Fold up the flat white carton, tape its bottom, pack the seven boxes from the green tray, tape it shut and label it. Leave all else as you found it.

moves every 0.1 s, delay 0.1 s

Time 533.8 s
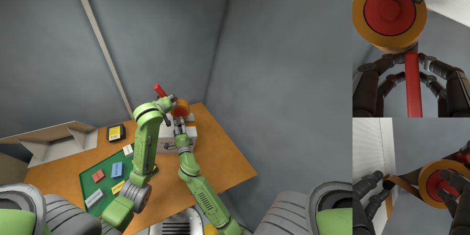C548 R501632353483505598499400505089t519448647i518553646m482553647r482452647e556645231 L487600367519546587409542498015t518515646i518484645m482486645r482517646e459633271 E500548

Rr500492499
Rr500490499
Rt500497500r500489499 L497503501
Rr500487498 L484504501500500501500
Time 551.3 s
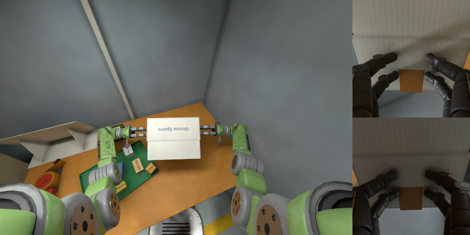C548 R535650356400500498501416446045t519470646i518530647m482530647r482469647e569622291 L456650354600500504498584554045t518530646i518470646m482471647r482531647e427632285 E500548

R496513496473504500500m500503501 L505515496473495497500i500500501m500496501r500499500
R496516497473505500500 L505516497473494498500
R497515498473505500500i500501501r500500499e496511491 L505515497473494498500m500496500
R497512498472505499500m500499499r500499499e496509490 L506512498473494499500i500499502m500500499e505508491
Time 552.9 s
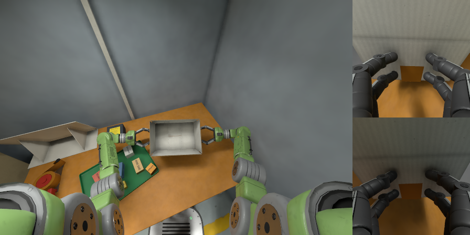C548 R539668359405529514497448585044t518470647i518531646m482531647r482470647e568622285 L456668356593529522504552415044t518530647i518470646m482469647r482530646e432635275 E500548

R496521504474503489500i500503502e497500514 L507522504473496509500
R496523504475502488500e497499518 L507523503473497509500e500486519
R496524503477501488500t501500500e498496522 L508523503475498509500e499480524
R495524502479501489500 L508523502478499508500
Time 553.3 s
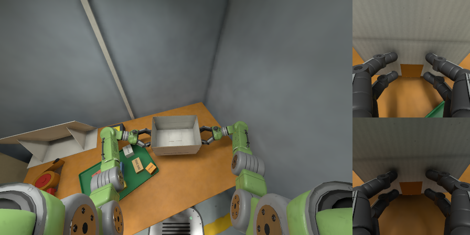C548 R540676361411546504496483598044t518471647i518531647m482531647r482470647e568620291 L457676358588546512505518402044t518530647i518470646m482469647r482530646e432631280 E500548

R494522500486500493500t501499500 L507521501485500506500
R495516500494500496500e498505510 L505515500i500496502e502496510
R503509498i500502502 L498509498498501502500
R510504497t500499500 L490505496
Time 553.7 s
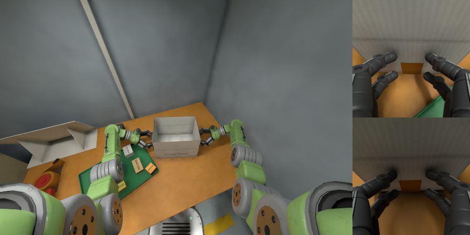C548 R541683362415552497496500600045t519471646i518531647m482531647r482470647e569617298 L457683358585552505505501400045t519529646i518469647m482469647r482530646e431625287 E500548

R510501499500499499500i500499500 L489501498t500501500i500499500
Ri500498499 Li500502499
R501499499i500498498 Li500503499
hold
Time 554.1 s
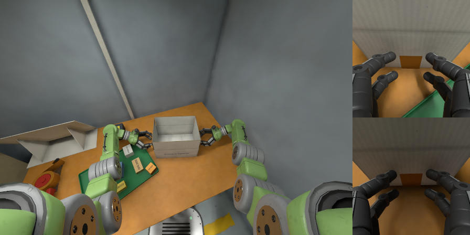C548 R543684362415553496495500600046t519470646i518532648m482531647r482470647e571617299 L454684358585553504504500400047t519531647i518467648m482469647r482530646e429624288 E500548

R502496498i500499499 Lt500503500i500499499m500498499r500503500
R512485499500501499500 L500498499498499504500t500508500i500493499m500492499r500508500
R521474499500502497500 L498497498496499508500
R519477496501507492500 L487495489496499509500m500494500e503503491
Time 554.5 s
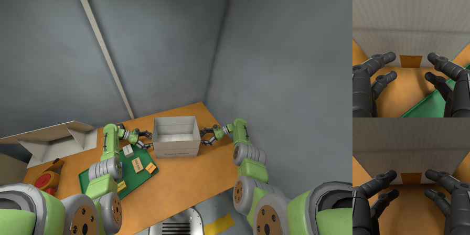C548 R547680362416554497496500600045t519470646i518531647m482531647r482470647e572616299 L454683358582556503505498400054t519535647i518465647m482465646r482534646e430624288 E500548

R510488491502511486500 L474491479497499509500
R502496487503512484500e478524455 L461488470498499507500
R499500486504512484500 L452487464498499506500
R501502487503512487500 L448487461498499507500
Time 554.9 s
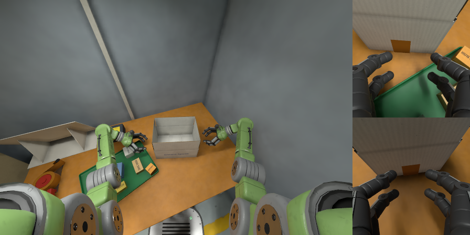C548 R551678359428569510511496599045t519470646i518531647m482531647r482470647e567621285 L441682349575566502507495400061t519538647i518462646m482461646r482538646e429626281 E500548

R506503487502513489500 L449488461497498509500
R513503486501514493500 L451489460496495513500
R519502484500516496500 L452490459494492517500
R524499482499517499500 L454493456492488521500
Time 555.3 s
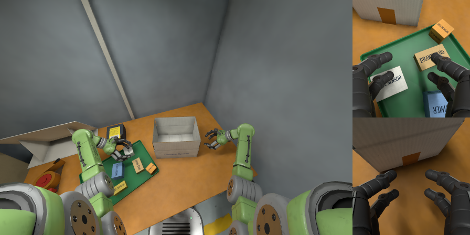C548 R554679355441577523527491596045t519470646i518531647m482531647r482470647e560627270 L422678336566575504513493401061t519538647i518462646m482461646r482538646e427623272 E500548

R528498480497517501500 L455496454490485524500
R527496482496514501500 L456498453488486523500
R524495485497511500500 L456499453488488519500
R520494488497509499500 L456501453489492514500
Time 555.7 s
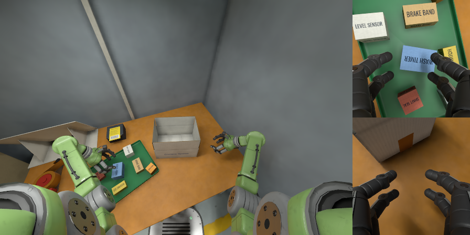C548 R566678348449579534550495587045t519470646i518531647m482531647r482470647e558629261 L400676316536593502537488408061t519538647i518462646m482461646r482538646e431623261 E500548

R516493489497507499500 L456502452489494511500
R513492491498508499500 L459501454489492515500
R510494491497510499500 L464500458489489520500
R506496494497510500500 L479500473491488522500
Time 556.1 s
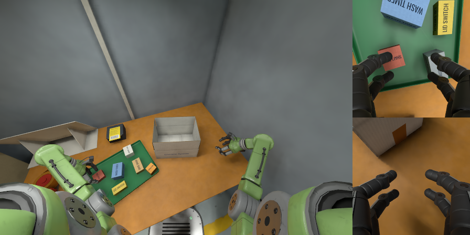C548 R573675343454581538560497580045t519470646i518531647m482531647r482470647e558628257 L382677296517598492551484415061t519538647i518462646m482461646r482538646e432624256 E500548

R503498498498509500500 L493500488495489521500
R501500499499507500500 L501500498497490520500
R500500500499506500500 L502500500498490518500
R500500499499504501500 L501500500499493512500
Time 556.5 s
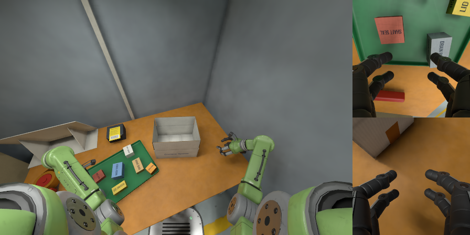C548 R574675343459582540569499572045t519470646i518531647m482531647r482470647e556627254 L377677292490599486567496426061t519538647i518462646m482461646r482538646e439631252 E500548

hold
R500499499
hold
hold
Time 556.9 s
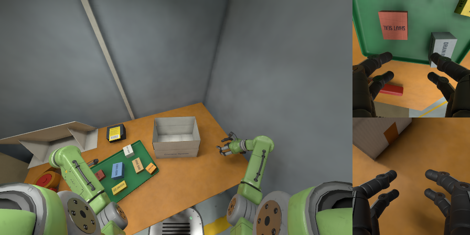C548 R574675343459582541571500570045t519470646i518531647m482531647r482470647e556627254 L377677292484597485570501429061t519538647i518462646m482461646r482538646e442633250 E500548

hold
L501500499
L501500500
hold
L500500499
hold
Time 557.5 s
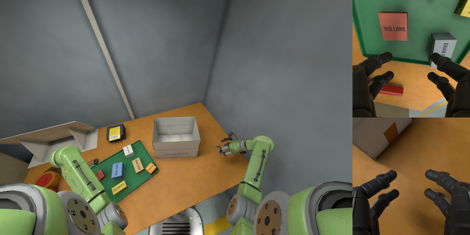C548 R574675343459582541571500570045t519470646i518531647m482531647r482470647e556627254 L377677292484598485570500428061t519538647i518462646m482461646r482538646e442633250 E500548

hold
B498497502
B493487507
B486474514
L504497497500500501500 B482466518
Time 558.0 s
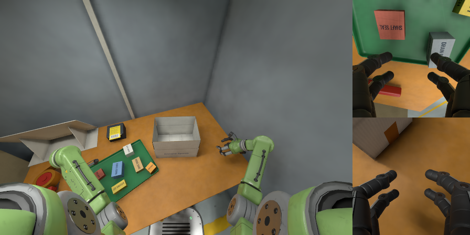C548 R575675342460582541571500570045t519470646i518531647m482531647r482470647e557627253 L379678291484598484570500428061t519538647i518462646m482461646r482538646e443633249 E500548

L506495496500500501500 B483467517
L504497498 B489479511
hold
hold
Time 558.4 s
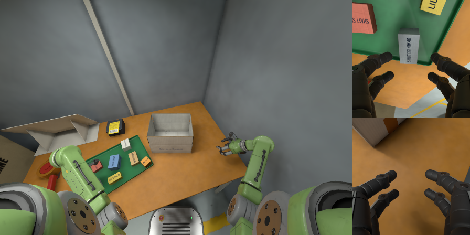C548 R572675344459581541571501570045t519470646i518531647m482531647r482470647e551628257 L376676293483597485570501429061t519538647i518462646m482461646r482538646e438633252 E500548

hold
hold
hold
hold
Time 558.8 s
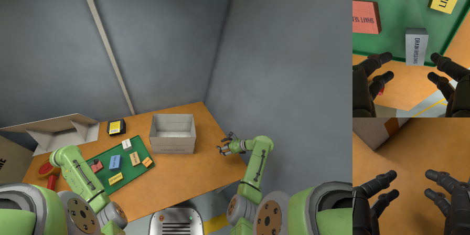C548 R575675342460582541571500570045t519470646i518531647m482531647r482470647e558627252 L379678292484597484570499429061t519538647i518462646m482461646r482538646e444633248 E500548

hold
hold
hold
hold
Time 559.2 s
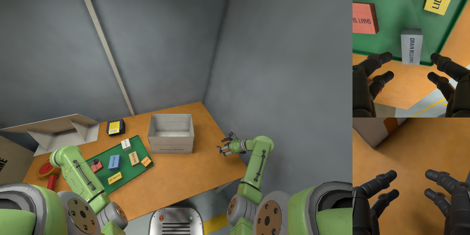C548 R574675343459582541571500570045t519470646i518531647m482531647r482470647e555627254 L377677292484597484570500429061t519538647i518462646m482461646r482538646e441633250 E500548

Re500494500 L497514498e501499498
L497526496
L499532495
L500531497
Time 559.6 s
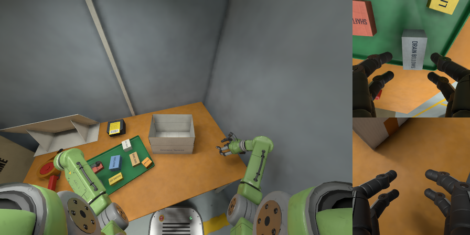C548 R574676343459582541571500570045t519470646i518531647m482531647r482470647e556627254 L377686291484597484570500429061t519538647i518462646m482461646r482538646e442634249 E500548

L500526499
L500520500
L500512499
hold
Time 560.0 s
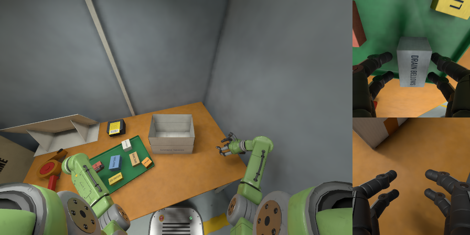C548 R574676343459582541571500570045t519470646i518531647m482531647r482470647e556627254 L377696291484597484570500429061t519538647i518462646m482461646r482538646e443637249 E500548

hold
hold
hold
Lt500497500i500503500m500503500r500497500
Lt500495500i500505500m500505500r500495500
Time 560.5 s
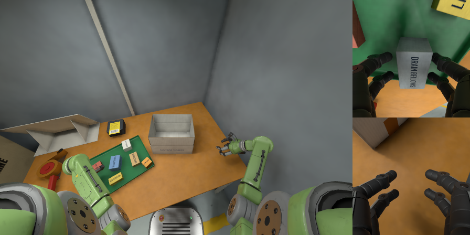C548 R574676343459582541571500570045t519470646i518531647m482531647r482470647e556627254 L377696291484597484570500429061t519538647i518462646m482461646r482538646e443638249 E500548

hold
Lt500495500i500505500m500505500r500495500
Lt500495500i500505500m500505500r500495500
Lt500495500i500505500m500505500
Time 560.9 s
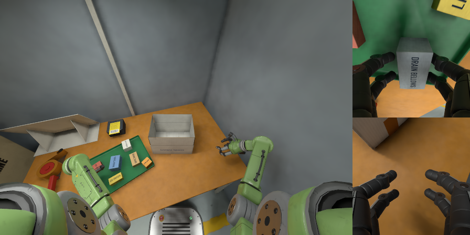C548 R574676343459582541571500570045t519470646i518531647m482531647r482470647e556627254 L377696291484597484570500429053t519534647i518466646m482466646r482534646e443638248 E500548

Lt500495500i500505500m500505500r500495500
Lt500495500i500505500m500505500r500496500
Lt499500500i500499500m500501500r500499500
Lt500496499i500506499m500506499r500494499
Lt500491497i500513497m500513497r500488497
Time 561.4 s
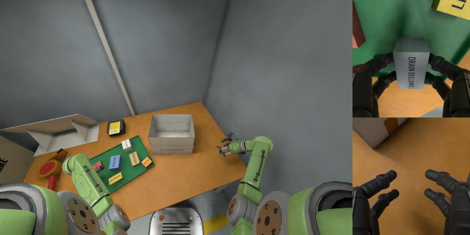C548 R574676343459582541571500570045t519470646i518531647m482531647r482470647e556627254 L377696291484597484570500429043t518529647i518470647m482470647r482529647e443638248 E500548

Lt500487496i500518495m500518495r500483495
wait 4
L500499498
L500495498
L500488499
L501473499
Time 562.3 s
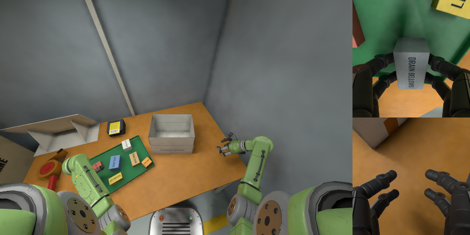C548 R574676343459582541571500570045t519470646i518531647m482531647r482470647e556627254 L377695291484597484570500429039t519527646i518472646m482472646r482527646e443638248 E500548

L502459502500502499500
L510454514501509499500
L519458527501515498500
L522469530501514498500
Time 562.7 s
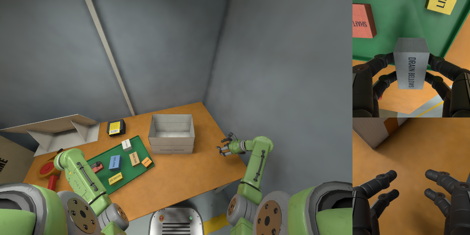C548 R574676343460582541571500570045t519470646i518531647m482531647r482470647e556627254 L378681293483598486566500425039t519527646i518472646m482472646r482527646e443633249 E500548

Re500499500 L519480527501511498500e497494508
L517485525501509498500
L517485526502509498500
L523481533503512498500
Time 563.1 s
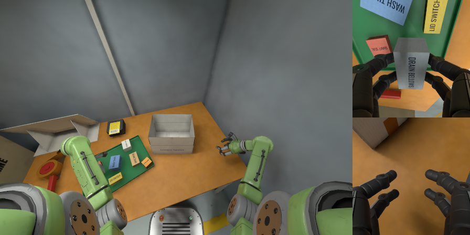C548 R574676343460582541571500570045t519470646i518531647m482531647r482470647e556627254 L386671305483598490552500415039t519527646i518472646m482472646r482527646e442630252 E500548

L530476540503514498500
L534472545505514498500
L535472546506513498500
L536472544508511497500
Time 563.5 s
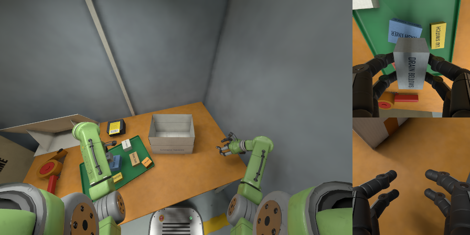C548 R574676343460582541571500570045t519470646i518531647m482531647r482470647e556627254 L398662321484599497536503407039t519527646i518472646m482472646r482527646e441625258 E500548

L537471541510510497500
L541471538509508498500
L545472536506507500500
L549475533502506501500
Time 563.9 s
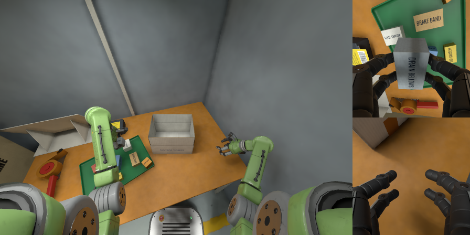C548 R574676343460582541571500570045t519470646i518531647m482531647r482470647e556627253 L412652337487599509523512403039t519527646i518472646m482472646r482527646e442619265 E500548

L551477530500505502500
L553479528498505503500
L555480527496505503500
L556481526494504503500
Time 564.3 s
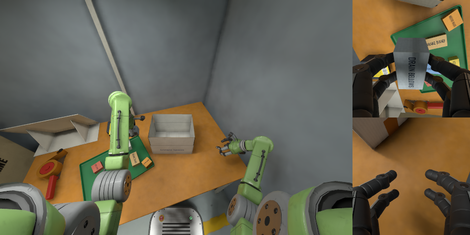C548 R574676343460582541571500570045t519470646i518531647m482531647r482470647e555627254 L435641353485598511514514402039t519527646i518472646m482472646r482527646e447610275 E500548

L557482525493504503500
L557485524493506503500
L555492522494508503500
L538517515496507502500
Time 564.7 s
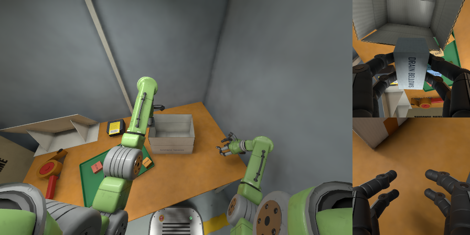C548 R574676342460582541571500570045t519470646i518531647m482531647r482470647e555627253 L459634363480598503506504400039t519527646i518472646m482472646r482527646e458596289 E500548

Re501499501 L518543507498504501500e509519508
L503557501
L497556499
L496555498501501499500
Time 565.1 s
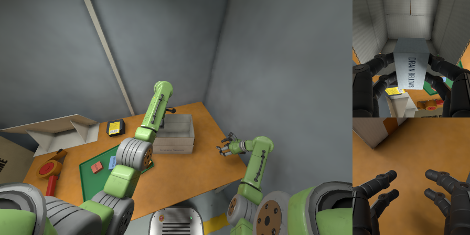C548 R574676342459582541571500570045t519470646i518531647m482531647r482470647e555626253 L470647367477597499500499400039t519527646i518472646m482472646r482527646e463599294 E500548

L497554498
L498555498
L498554498
L498554498
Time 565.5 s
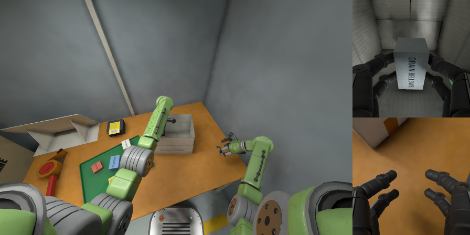C548 R574676342459582541571500570045t519470646i518531647m482531647r482470647e555626253 L470666367478597499499499400039t519527646i518472646m482472646r482527646e463611293 E500548

L497552498
L497542498
L497529499
L498517498
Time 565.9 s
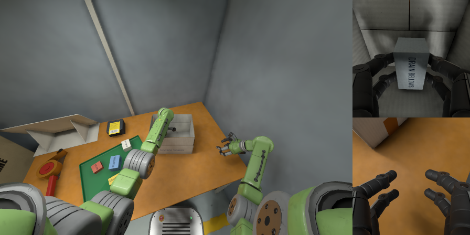C548 R574676342459582541571500570045t519470646i518531647m482531647r482470647e555626253 L470689367478597499499499400039t519527646i518472646m482472646r482527646e463618294 E500548

L498510498
hold
hold
hold
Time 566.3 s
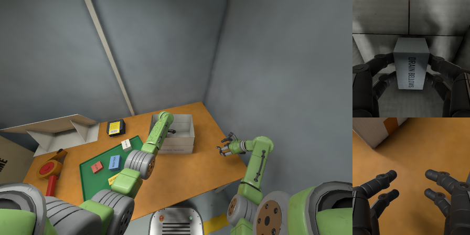C548 R574676342459582541571500570045t519470646i518531647m482531647r482470647e555626253 L470695367478597500499500400039t519527646i518472646m482472646r482527646e463620294 E500548

hold
hold
L499499499
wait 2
Lt500495499i499508498m499508498r499492498
L499499499t500501500i500501500m500501500r500499500
Li500499500m500499500r500501500
Lt500501500i500498500m500498500r500501500
Lt500501500i500498500m500498500r500502500
Lt500502500i500498500m500498500r500502500
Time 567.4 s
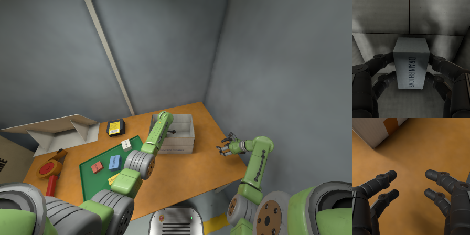C548 R574676342459582541571500570045t519470646i518531647m482531647r482470647e555626253 L469694367478598500499500400044t519529646i518470646m482470647r482529646e463620294 E500548

Lt500509500i500492500m500492500r500508500
Lt500514500i500487500m500487500r500513500
Lt500517500i500483500m500483500r500518500
Lt500518500i500481500m500482500r500519500
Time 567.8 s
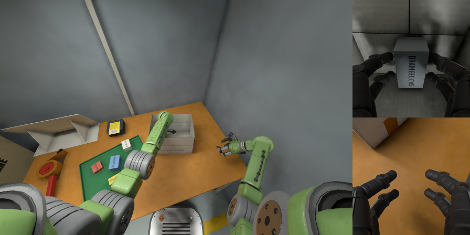C548 R574676342459582541571500570045t519470646i518531647m482531647r482470647e555626253 L469694367478598500499500400063t519540647i518461647m482461647r482538646e463620294 E500548

Lt500516500i500483500m500483500r500517500
Li500489500
hold
hold
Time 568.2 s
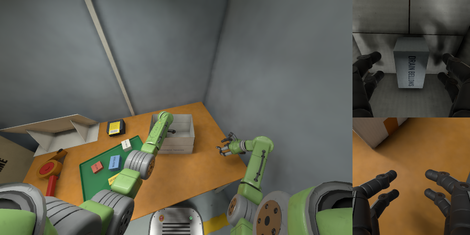C548 R574676342459582541571500570045t519470646i518531647m482531647r482470647e555626253 L469694367478598500499500400099t519558647i518442647m482443647r482557647e463620294 E500548

hold
hold
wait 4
L499495499
L499489499
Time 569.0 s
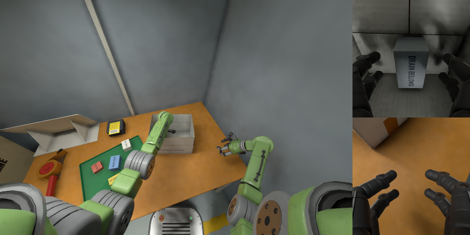C548 R574676342459582541571500570045t519470646i518531647m482531647r482470647e555626253 L469694367478598500499500400101t519558647i518442647m482442647r482558647e463620294 E500548

L499476499
L500459498
L500446499
L499443499
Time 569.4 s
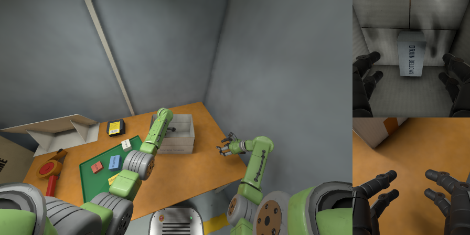C548 R574676342459582541571500570045t519470646i518531647m482531647r482470647e555626253 L469685367478598501499500400101t519559647i518442647m482442647r482558647e462617292 E500548

L499443499e501477504
Re501502501 L499443499e501475505
L499443500e502474507
L499445499
